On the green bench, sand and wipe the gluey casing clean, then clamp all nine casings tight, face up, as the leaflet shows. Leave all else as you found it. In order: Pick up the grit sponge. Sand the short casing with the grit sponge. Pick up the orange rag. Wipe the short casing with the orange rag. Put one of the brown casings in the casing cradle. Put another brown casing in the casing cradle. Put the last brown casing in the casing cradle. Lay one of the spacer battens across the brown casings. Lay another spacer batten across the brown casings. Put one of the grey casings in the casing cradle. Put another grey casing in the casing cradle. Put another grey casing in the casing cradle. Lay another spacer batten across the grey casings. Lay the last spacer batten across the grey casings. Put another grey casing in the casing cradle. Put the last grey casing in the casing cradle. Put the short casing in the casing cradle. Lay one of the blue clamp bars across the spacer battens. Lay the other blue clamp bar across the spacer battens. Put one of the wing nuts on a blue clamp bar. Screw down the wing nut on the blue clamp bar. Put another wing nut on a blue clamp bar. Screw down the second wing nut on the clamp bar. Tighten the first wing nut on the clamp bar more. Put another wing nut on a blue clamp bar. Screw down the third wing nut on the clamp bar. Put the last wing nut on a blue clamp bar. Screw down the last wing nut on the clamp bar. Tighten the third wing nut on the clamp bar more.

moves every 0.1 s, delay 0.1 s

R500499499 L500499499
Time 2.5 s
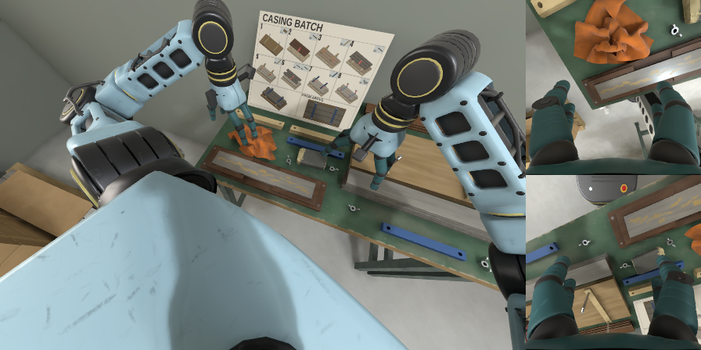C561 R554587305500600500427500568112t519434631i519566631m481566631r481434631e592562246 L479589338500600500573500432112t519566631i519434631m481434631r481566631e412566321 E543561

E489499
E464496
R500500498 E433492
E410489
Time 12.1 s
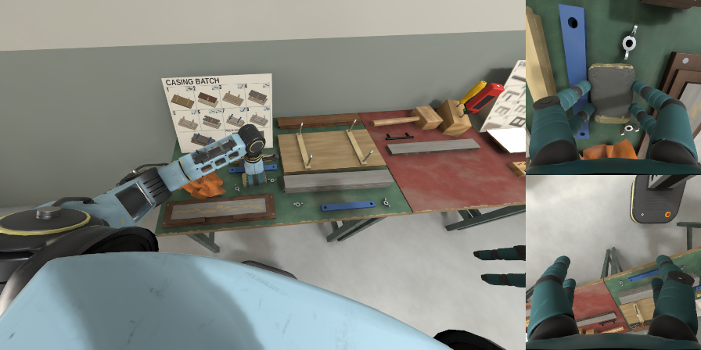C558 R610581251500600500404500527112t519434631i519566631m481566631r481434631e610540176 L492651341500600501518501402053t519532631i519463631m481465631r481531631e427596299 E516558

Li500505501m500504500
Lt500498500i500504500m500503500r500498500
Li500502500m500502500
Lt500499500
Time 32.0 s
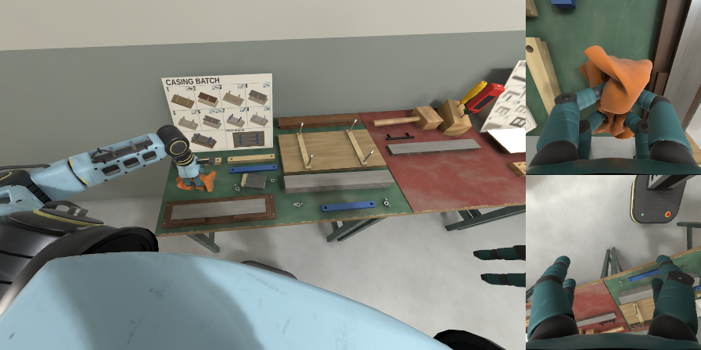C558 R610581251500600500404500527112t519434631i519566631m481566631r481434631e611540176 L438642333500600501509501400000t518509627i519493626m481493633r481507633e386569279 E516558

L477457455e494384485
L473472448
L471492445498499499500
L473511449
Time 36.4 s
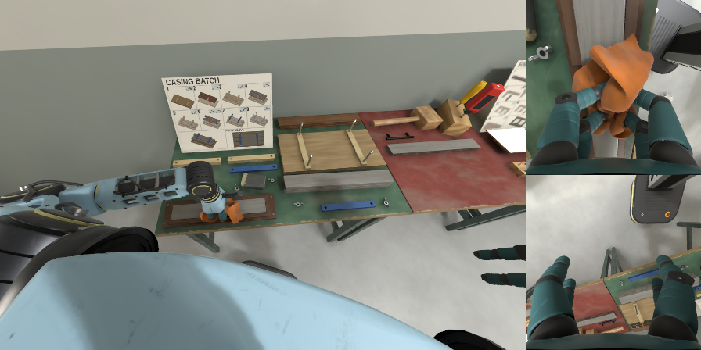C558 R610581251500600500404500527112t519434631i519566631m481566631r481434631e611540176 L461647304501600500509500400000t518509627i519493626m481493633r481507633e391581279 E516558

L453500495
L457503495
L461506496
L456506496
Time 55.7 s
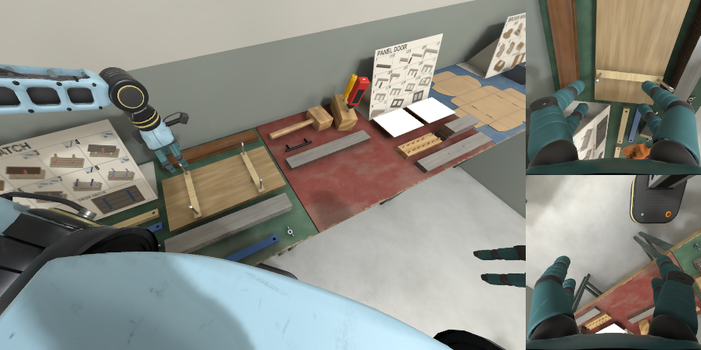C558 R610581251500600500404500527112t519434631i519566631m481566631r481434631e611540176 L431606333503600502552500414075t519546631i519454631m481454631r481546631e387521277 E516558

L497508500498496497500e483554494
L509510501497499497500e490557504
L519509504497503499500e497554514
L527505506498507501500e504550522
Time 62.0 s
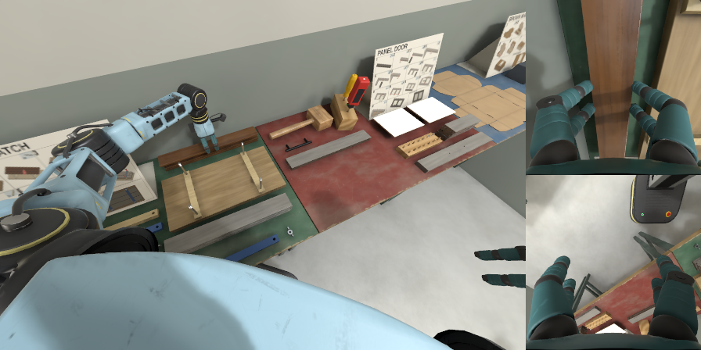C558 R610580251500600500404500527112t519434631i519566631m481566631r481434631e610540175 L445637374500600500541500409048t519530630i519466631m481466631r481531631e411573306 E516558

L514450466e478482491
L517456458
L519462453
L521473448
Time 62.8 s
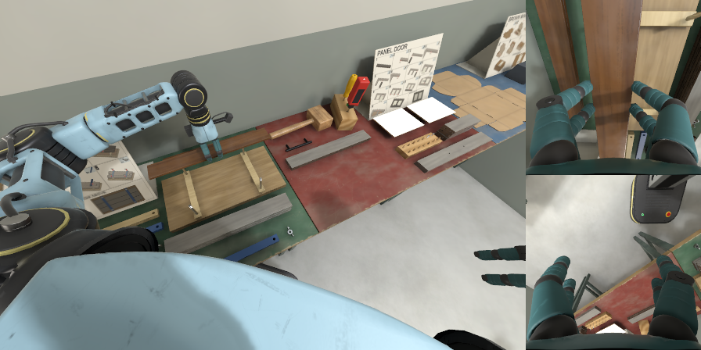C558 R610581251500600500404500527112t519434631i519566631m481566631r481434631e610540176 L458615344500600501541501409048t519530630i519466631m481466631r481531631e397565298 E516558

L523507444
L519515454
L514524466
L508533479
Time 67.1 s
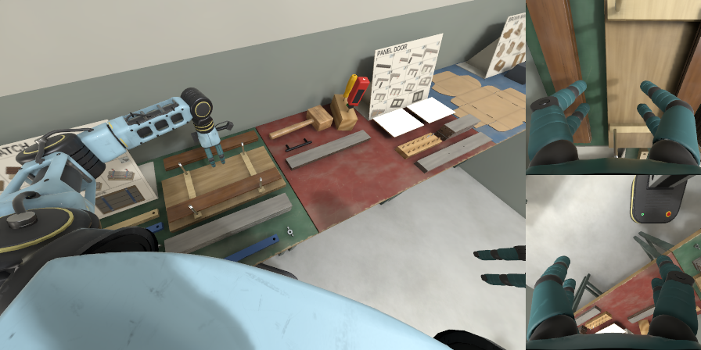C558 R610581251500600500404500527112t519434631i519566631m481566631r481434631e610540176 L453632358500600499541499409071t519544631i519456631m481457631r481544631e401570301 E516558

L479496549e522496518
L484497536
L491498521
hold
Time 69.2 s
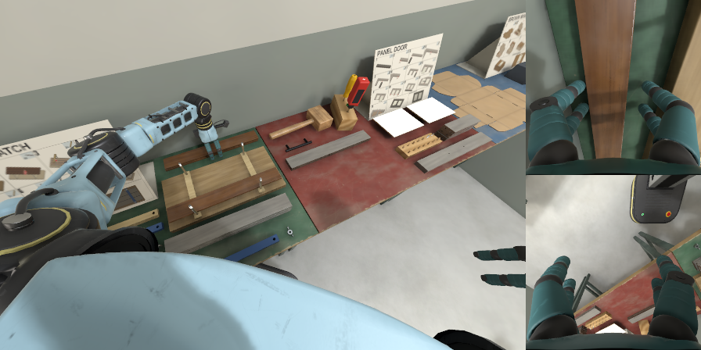C558 R610581251500600500404500527112t519434631i519566631m481566631r481434631e610540175 L445648376500600500542500409075t519545631i519455631m481455631r481546631e415576307 E516558

Lt500488500i500512500m500512500r500487500
Lt500488500i500512500m500512500
Lt500489500i500512500m500498500r500488500
Lt500495499i500510499m500510499r500490499
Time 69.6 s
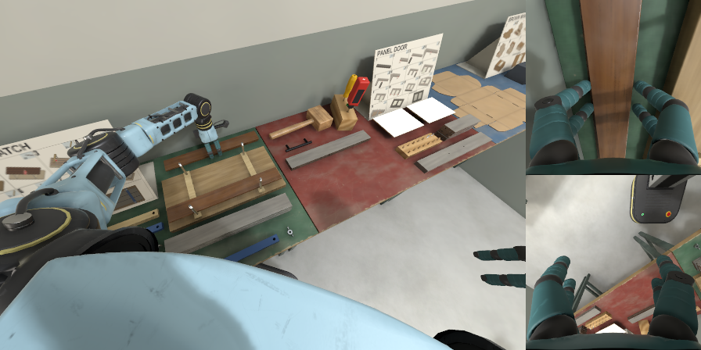C558 R610581251500600500404500527112t519434631i519566631m481566631r481434631e610540175 L445648376500600500542500409054t519534631i519464631m481464631r481535631e415576307 E516558

Lt500485496i500525494m500526494r500475494
Lt500475491i500542484m500544484r500461484
Lt500472490i500545480m500543482r500457481
Li500544481r500458481
Lt500474491m500543482
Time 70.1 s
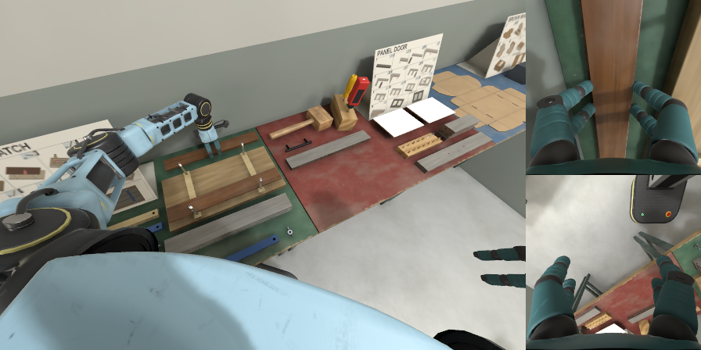C558 R610581251500600500404500527112t519434631i519566631m481566631r481434631e610540175 L445648376499600500542501409048t519531630i519466631m481467631r481531631e415576307 E516558

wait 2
L500488499
L500474498
L502456493500500499500
L504445485e479480496
L508439475
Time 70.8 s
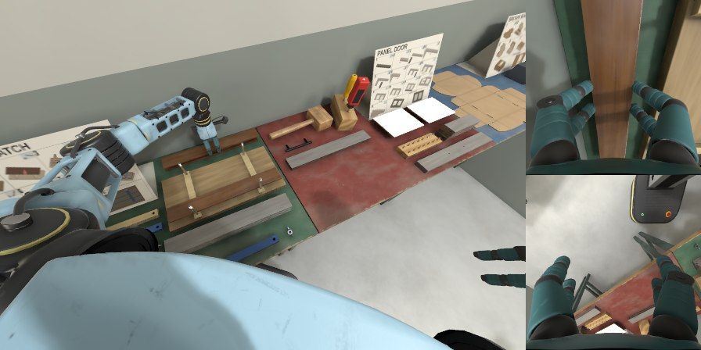C558 R610581251500600500404500527112t519434631i519566631m481566631r481434631e610540175 L446641375500600501542501409048t519531630i519466631m481467631r481531631e412574307 E516558

L511440467499501500500
L515449457
L518462448
L521479441
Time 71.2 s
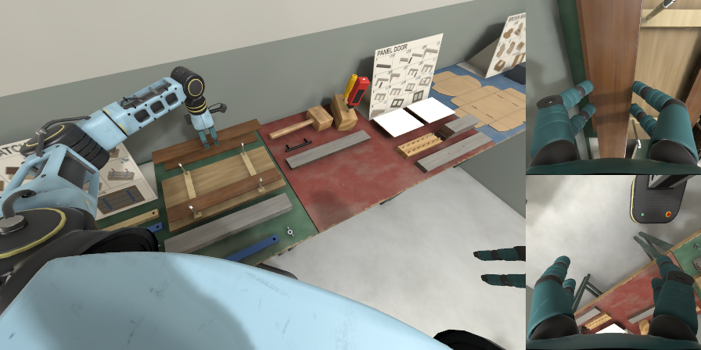C558 R610581251500600500404500527112t519434631i519566631m481566631r481434631e610540175 L450621365500600501541501409048t519531630i519466631m481467631r481531631e403567304 E516558

L522494438
L520509444
L516520455
L510532472
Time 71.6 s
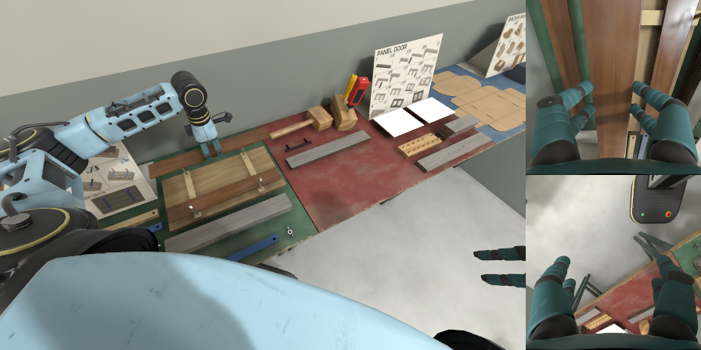C558 R610581251500600500404500527112t519434631i519566631m481566631r481434631e610540176 L457617346500600501541501409048t519531630i519466631m481467631r481531631e397565298 E516558

L505539485
L501538494
L500533497e502507499
L499520499
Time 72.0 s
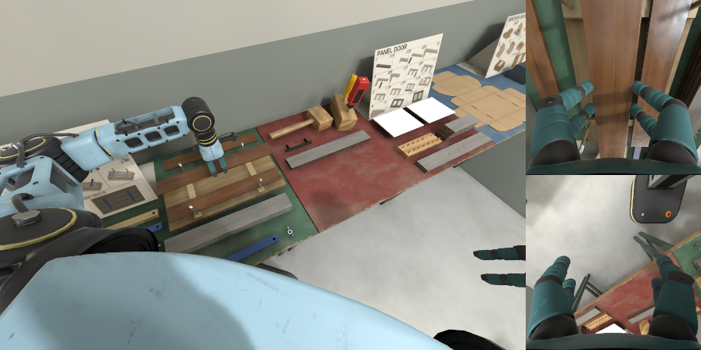C558 R610581251500600500404500527112t519434631i519566631m481566631r481434631e610540176 L460629339500600500541500409048t519531630i519466631m481467631r481531631e396569296 E516558

L499509499
hold
hold
hold
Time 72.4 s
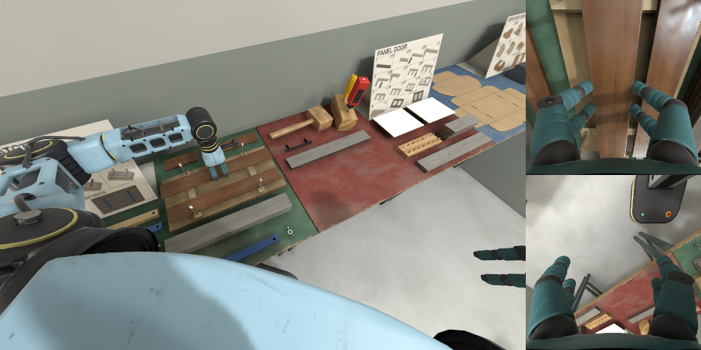C558 R610581251500600500404500527112t519434631i519566631m481566631r481434631e610540176 L459635338500600500541500409048t519531630i519466631m481467631r481531631e396570296 E516558

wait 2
L501508498
L501516497
L501520497
L501518498t500480495i500535488m500534489r500468489
L500511499t500493499i500513498m500512498r500488498
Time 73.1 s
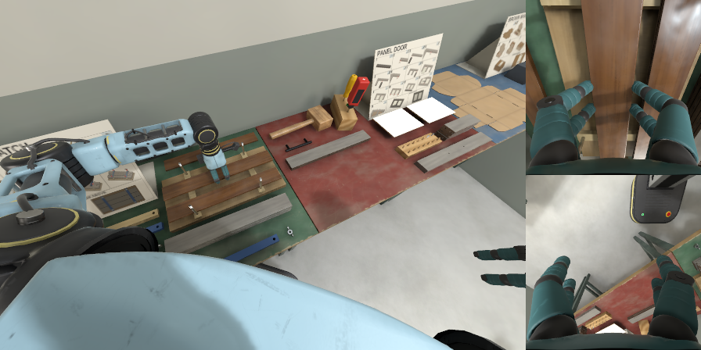C558 R610581251500600500404500527112t519434631i519566631m481566631r481434631e610540176 L460639338500600500541500409048t519531630i519466631m481467631r481531631e397571296 E516558

Lt500501500i500499500m500499500r500501500
Lt500503500i500497500m500497500r500503500
Lt500504500i500495500m500495500r500504500
Lt500506500i500495500m500495500r500506500
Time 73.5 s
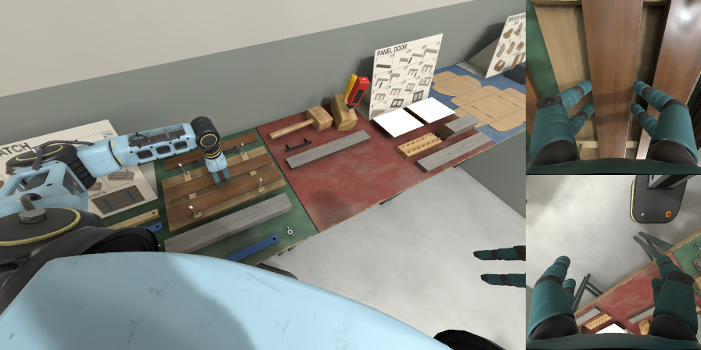C558 R610581251500600500404500527112t519434631i519566631m481566631r481434631e610540176 L460642338500600500541500409053t519533630i519464631m481464631r481533631e398572296 E516558

L500500499t500505501
Li500499500m500499500
hold
hold
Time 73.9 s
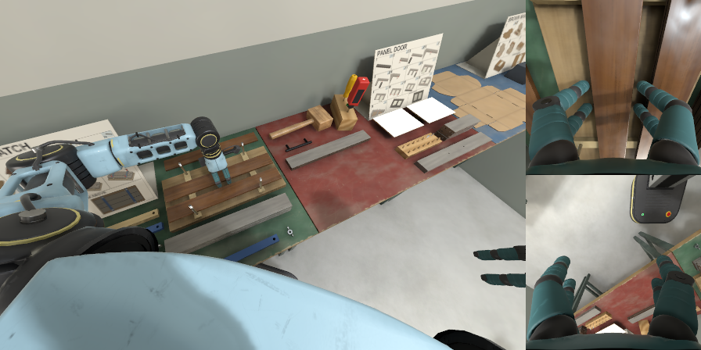C558 R610581251500600500404500527112t519434631i519566631m481566631r481434631e610540176 L460642338500600500541500409063t519539631i519460631m481460631r481539631e398572296 E516558

L499499500498500499500
L499498500494500497500
L498496501490500495500
L499495501488500494500
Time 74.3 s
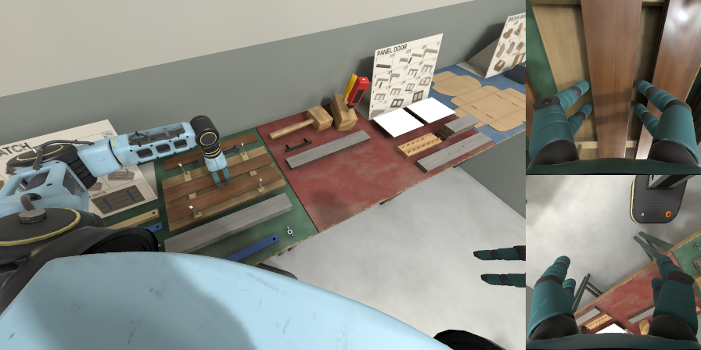C558 R610581251500600500404500527112t519434631i519566631m481566631r481434631e610540176 L460642338502600496541495409063t519539631i519460631m481461631r481539631e398572296 E516558

L500495500489500495500
L501496497492500496500
L503498492
L504499487498500499500
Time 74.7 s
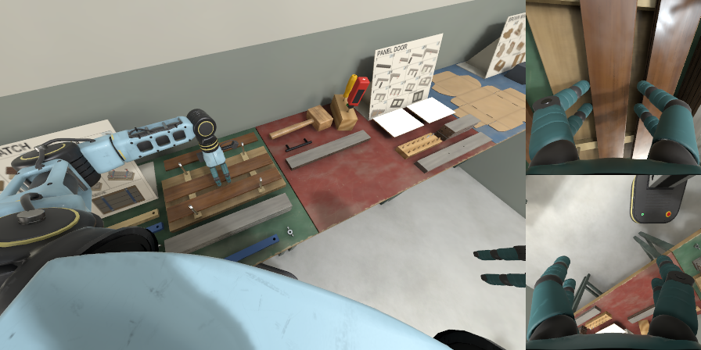C558 R610581251500600500404500527112t519434631i519566631m481566631r481434631e610540176 L460640337508598484540482410063t519539631i519460631m481461631r481539631e399573297 E516558

L506499485
L506499485i500501500
hold
L502500494
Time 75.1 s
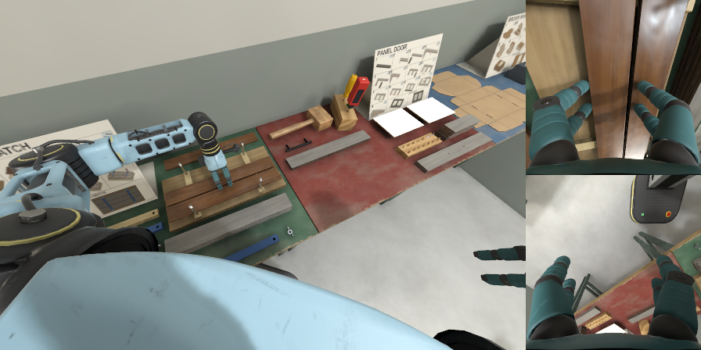C558 R610581251500600500404500527112t519434631i519566631m481566631r481434631e610540176 L462640333508598483540481410063t519539631i519460631m481460631r481539631e398573297 E516558

hold
hold
hold
L498490501
L496481505t500505500i500496500m500496500r500505500
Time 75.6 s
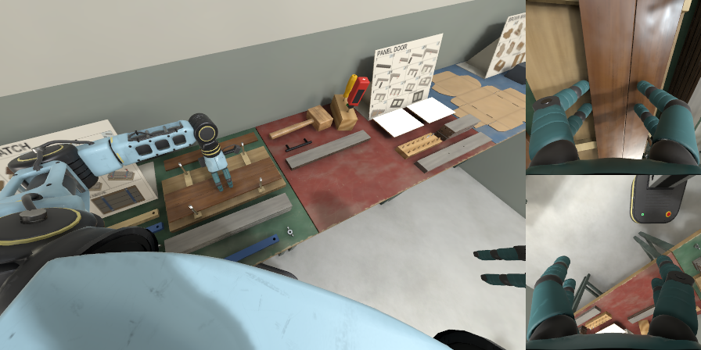C558 R610581251500600500404500527112t519434631i519566631m481566631r481434631e610540176 L463640332508598483540481411063t519539631i519460631m481460631r481539631e398573296 E516558

L492478516501500501500i500495500m500495500
L487483529503500502500m500496500
L482491542505500502500i500498500
L479496552506500503500
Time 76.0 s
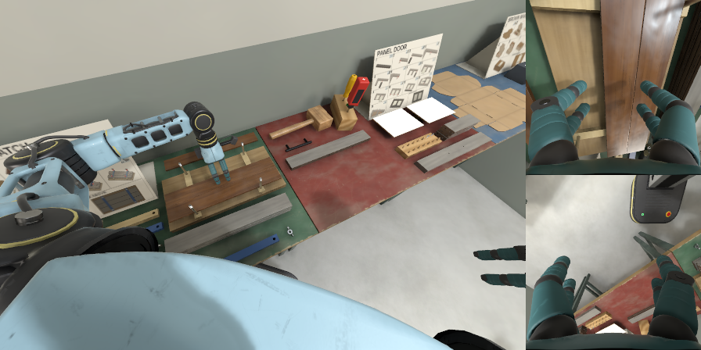C558 R610581251500600500404500527112t519434631i519566631m481566631r481434631e610540176 L460634339507599485541483410071t519544631i519456631m481457631r481543631e398571297 E516558

L476499557507500503500
L475500559508500504500
L475500558509500504500e518496517
L477500555508500504500e520496517
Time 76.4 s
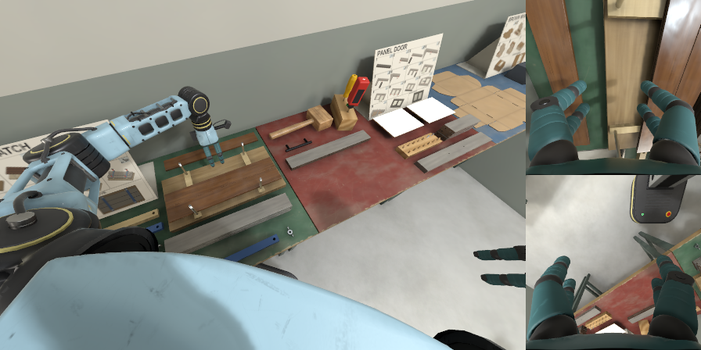C558 R610581251500600500404500527112t519434631i519566631m481566631r481434631e610540176 L452633359504600491541491409072t519544631i519456631m481456631r481544631e403571302 E516558

L481499546507500503500
L485499534506500502500
L491499520
L496500509503500501500
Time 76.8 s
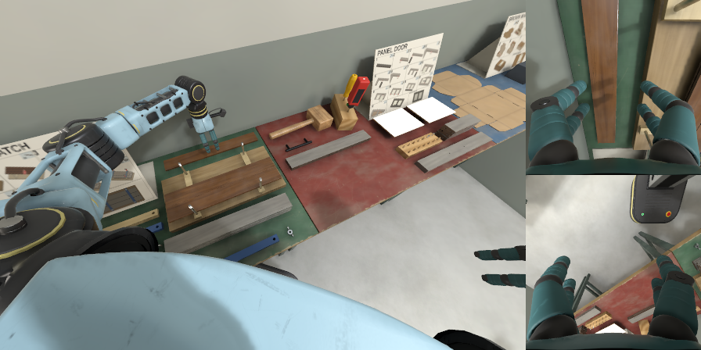C558 R610581251500600500404500527112t519434631i519566631m481566631r481434631e610540175 L445633374501600498541498409072t519544631i519456631m481456631r481544631e409570307 E516558

L499500502
hold
hold
hold
hold
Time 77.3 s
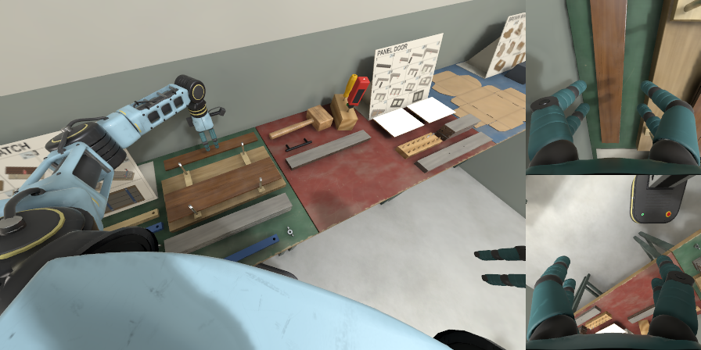C558 R610581251500600500404500527112t519434631i519566631m481566631r481434631e610540175 L445633375500600500541500409072t519544631i519456631m481456631r481544631e410570308 E516558

L500507499t500502500i500498500m500498500r500502500
L500515499
L500523498
L500527498
L499526498
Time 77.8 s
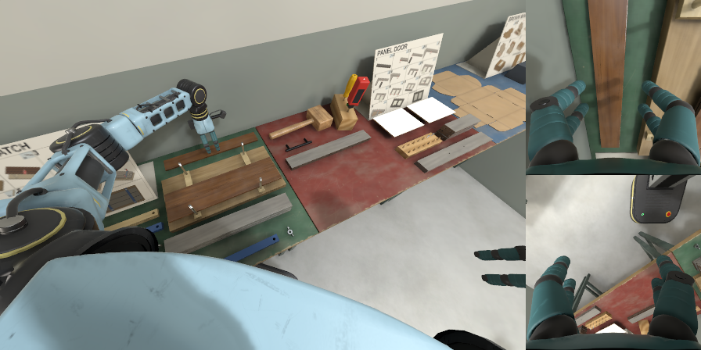C558 R610581251500600500404500527112t519434631i519566631m481566631r481434631e610540176 L445637375500600499541499409075t519546631i519455631m481455631r481545631e411571308 E516558

L500525499
L499521499
L500518499501500500500
L499512499
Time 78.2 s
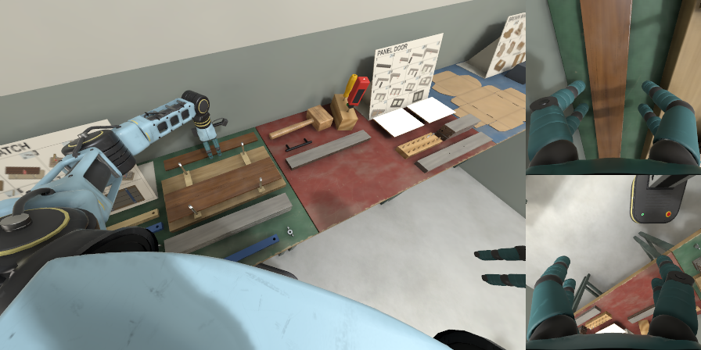C558 R610581251500600500404500527112t519434631i519566631m481566631r481434631e610540175 L445646375500600499541499409075t519546631i519455631m481455631r481545631e414575307 E516558

hold
L499501499
Lt500494500i500506500m500506500r500493500
Lt500488500i500512500m500512500r500487500
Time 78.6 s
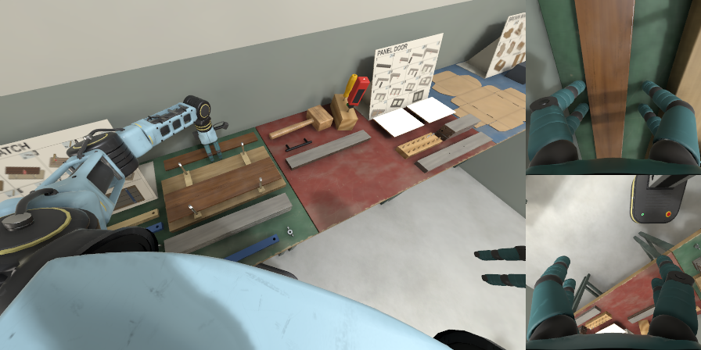C558 R610581251500600500404500527112t519434631i519566631m481566631r481434631e610540175 L445650375500600500541500409075t519546631i519455631m481455631r481545631e414576307 E516558

Lt500488500i500512500m500512500
L500499499t500489500i500498500m500498500r500489500
Lt500496499i500508499m500508499r500492499
Lt500487496i500525494m500525494r500476494
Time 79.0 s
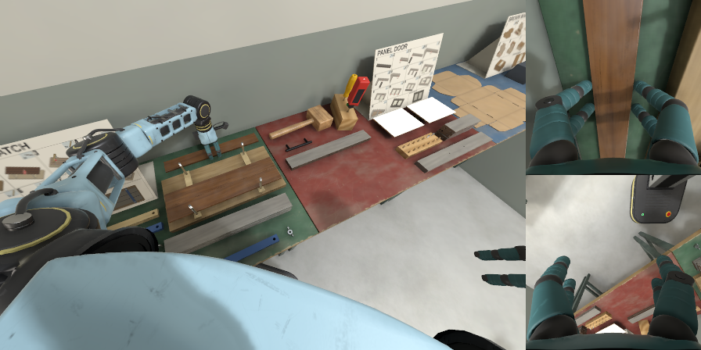C558 R610581251500600500404500527112t519434631i519566631m481566631r481434631e610540175 L445650375500600500541500409054t519534631i519464631m481464631r481534631e414576307 E516558

Lt500477492i500543485m500543485r500463485
Lt500474491i500543483m500543483r500459482
Li500541484
Lt500475492r500459482
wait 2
L500488499
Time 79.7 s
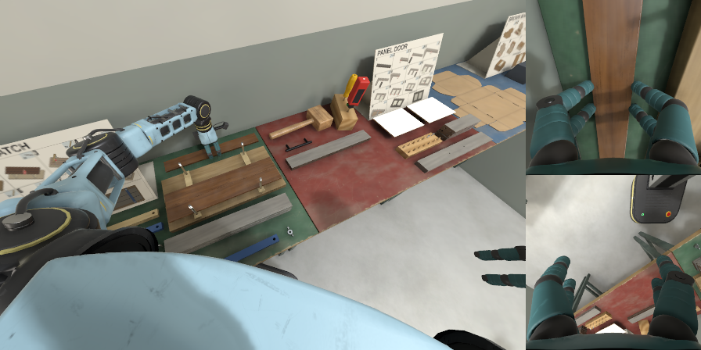C558 R610581251500600500404500527112t519434631i519566631m481566631r481434631e610540175 L445650375500600500541500409048t519531630i519466631m481466631r481531631e414576307 E516558

L500475498
L502458494
L504446488
L507438481
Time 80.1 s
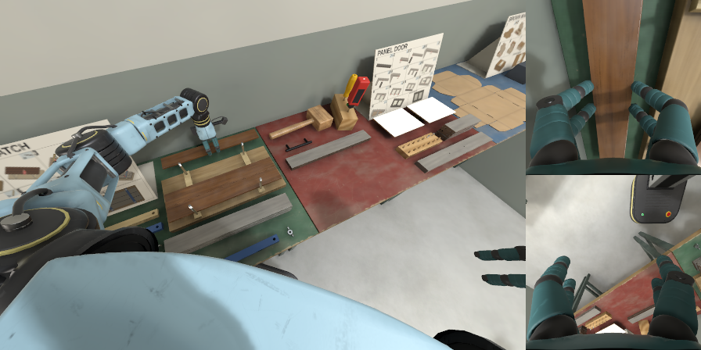C558 R610581251500600500404500527112t519434631i519566631m481566631r481434631e610540175 L445640374500600501541501409048t519531630i519466631m481466631r481531631e411574306 E516558

L509438475499499500500e480479494
L513444465e480480492
L517455456e481485490
L521473447e481490487
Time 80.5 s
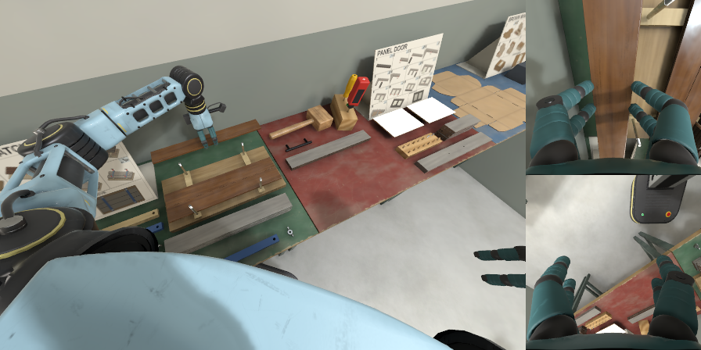C558 R610581251500600500404500527112t519434631i519566631m481566631r481434631e610540175 L449621365500600501542501409048t519531630i519466631m481466631r481531631e404567304 E516558

L522491442
L520508447
L515520458
L509531476
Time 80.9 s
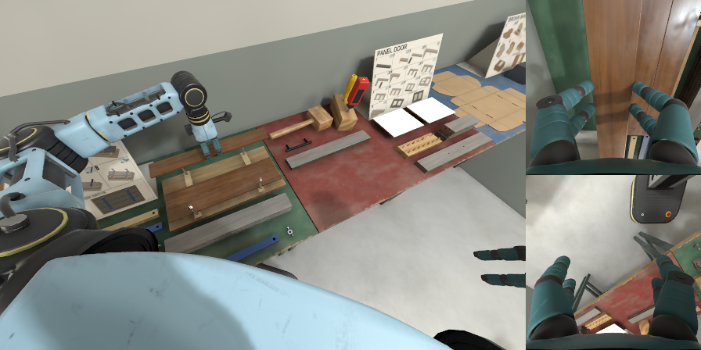C558 R610581251500600500404500527112t519434631i519566631m481566631r481434631e610540176 L456618347500600501542501409048t519531630i519466631m481466631r481531631e397565299 E516558

L503538490
L500537499
L498531501
L498520501
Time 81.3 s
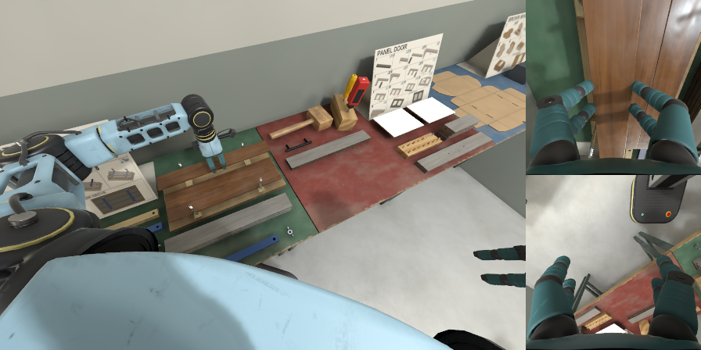C558 R610581251500600500404500527112t519434631i519566631m481566631r481434631e610540176 L457630344500600500542500409048t519531630i519466631m481466631r481531631e397568297 E516558

hold
hold
hold
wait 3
L499501500498500499500
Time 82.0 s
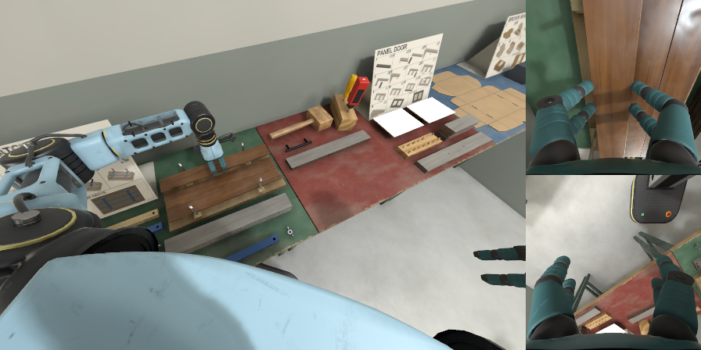C558 R610581251500600500404500527112t519434631i519566631m481566631r481434631e610540176 L457634344500600500542500409048t519531630i519466631m481466631r481531631e398570297 E516558

L499502501495500497500
L498504502492500496500
L498505503491500496500
L497506503491501496500
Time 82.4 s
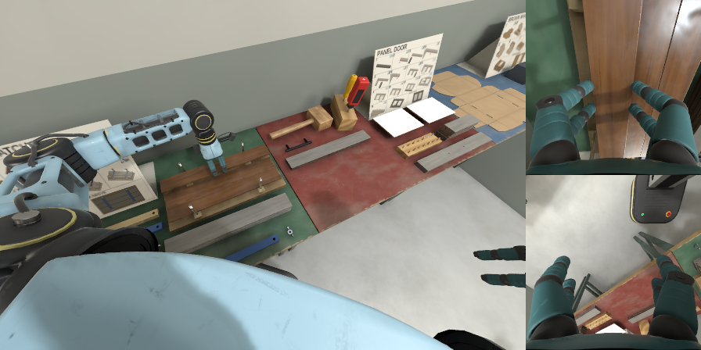C558 R610581251500600500404500527112t519434631i519566631m481566631r481434631e610540176 L457635345503600493542493410048t519531630i519466631m481466631r481531631e398570298 E516558

L498506503491501496500
L497508503493500497500
L498510503495500498500t500481495i500532489m500533489r500468488
L499508501t500494499i500512498m500512498r500488498
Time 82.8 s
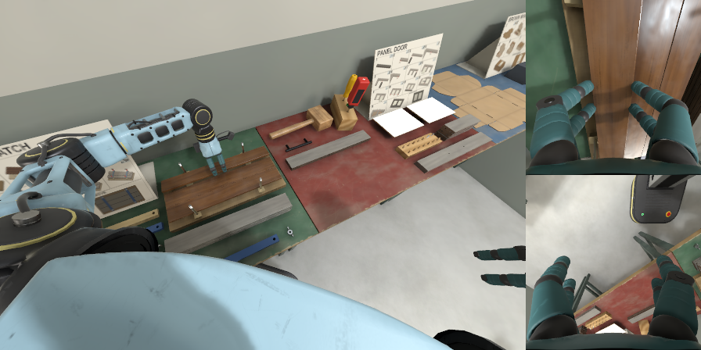C558 R610581251500600500404500527112t519434631i519566631m481566631r481434631e610540175 L456638346507598483541481411048t519531630i519466631m481466631r481531631e401572299 E516558

L499504500t500501500i500499500m500499500r500501500
Lt500503500i500497500m500497500r500503500
Lt500505500i500495500m500495500r500505500
Lt500506501i500494500m500494500r500507500
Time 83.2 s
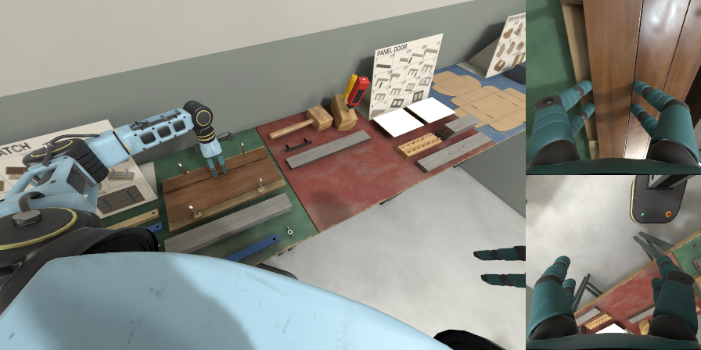C558 R610581251500600500404500527112t519434631i519566631m481566631r481434631e610540176 L456640346508598482541480411053t519533630i519464631m481464631r481533631e402573300 E516558

Li500497500m500497500r500506500
hold
Lr500501500
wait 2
L500492499
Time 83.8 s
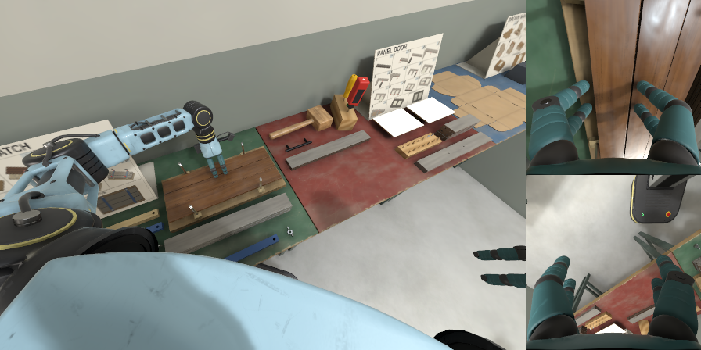C558 R610581251500600500404500527112t519434631i519566631m481566631r481434631e610540176 L456640346508598482541480411062t519539631i519460631m481460631r481539631e402573300 E516558

L500484498501500499500
L501473493504500501500
L503467487507500502500
L506466480510500504500
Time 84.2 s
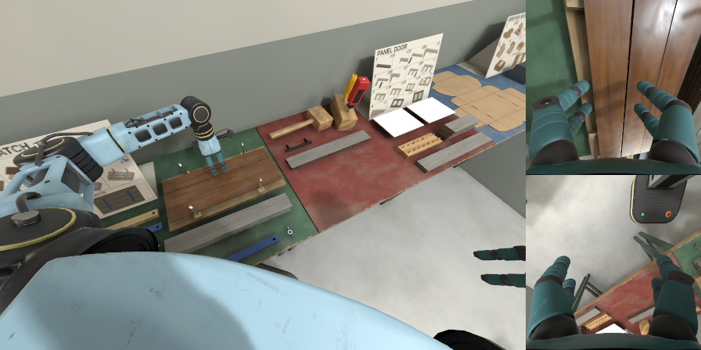C558 R610581251500600500404500527112t519434631i519566631m481566631r481434631e610540175 L456634345508599485541483410062t519539631i519460631m481460631r481539631e400571299 E516558

L507469476511500505500
L506477477510500505500
L505483482508500504500
hold
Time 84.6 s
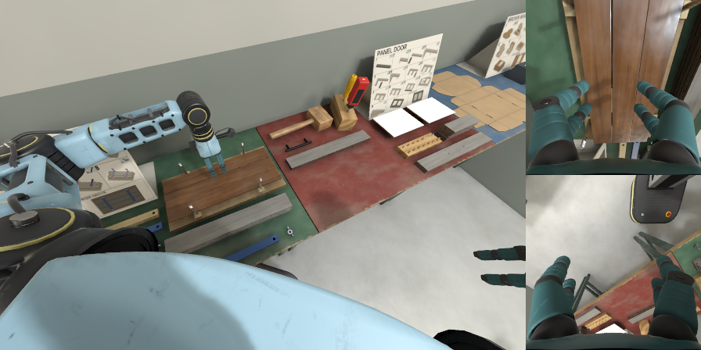C558 R610581251500600500404500527112t519434631i519566631m481566631r481434631e610540176 L459624338502600498541497409062t519539631i519460631m481460631r481539631e395567296 E516558

L501496495
L500499498500500500500
hold
hold
B500500501
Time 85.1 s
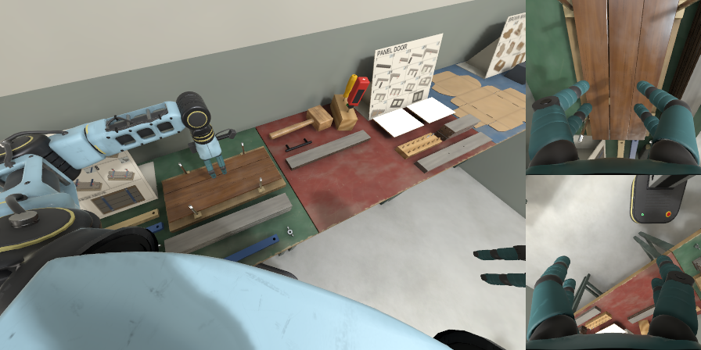C558 R610581251500600500404500527112t519434631i519566631m481566631r481434631e610540176 L459623337500600500541500409062t519539631i519460631m481460631r481539631e394566295 E516558

B499500509
B498499524
B496499540
B495498554
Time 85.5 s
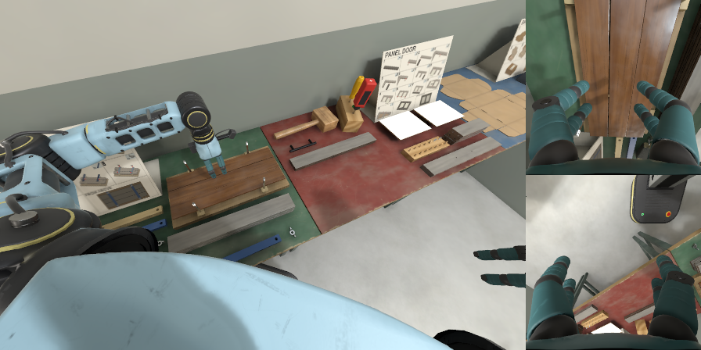C558 R610581251500600500404500527112t519434631i519566631m481566631r481434631e609540174 L459623337500600500541500409062t519539631i519460631m481460631r481539631e395566297 E516558

B494498564
B494497570
B493498570
B494498565
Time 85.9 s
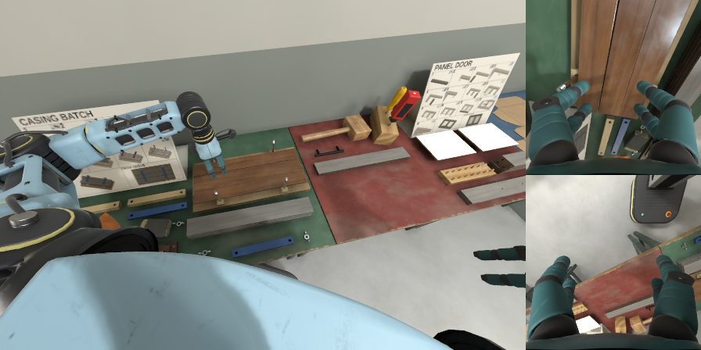C558 R610581251500600500404500527112t519434631i519566631m481566631r481434631e609540173 L459623337501600500541500409062t519539631i519460631m481460631r481539631e396566299 E516558

B495498555
B496498542
B497499527
hold
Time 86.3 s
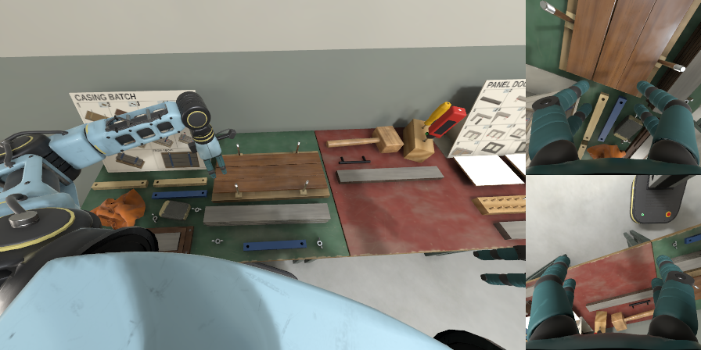C558 R610581251500600500404500527112t519434631i519566631m481566631r481434631e610540175 L459623337501600500541500409062t519539631i519460631m481460631r481539631e395566297 E516558

hold
hold
hold
hold
